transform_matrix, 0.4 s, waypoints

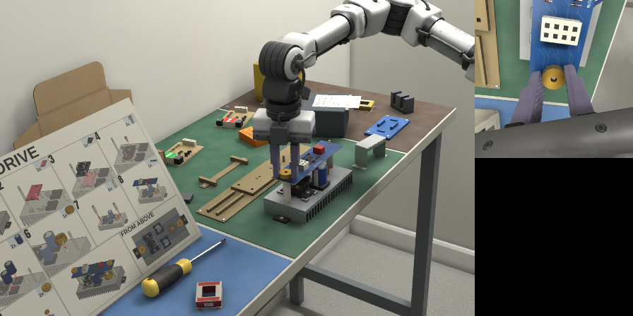R 477 420 104, 0 0 -100, -72 -69 0, 25. Base. Camera -439 995 697, 79 -41 -46, -49 -87 -7
matrix: 0.693 -0.721 -0.001 0.477 -0.721 -0.693 0.001 0.420 -0.001 0.000 -1.000 0.104; gripper: 0.025
base: 0.000 0.000 0.000

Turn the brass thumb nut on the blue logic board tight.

matrix: 0.696 -0.718 -0.001 0.477 -0.718 -0.696 0.001 0.419 -0.001 0.000 -1.000 0.103; gripper: 0.040
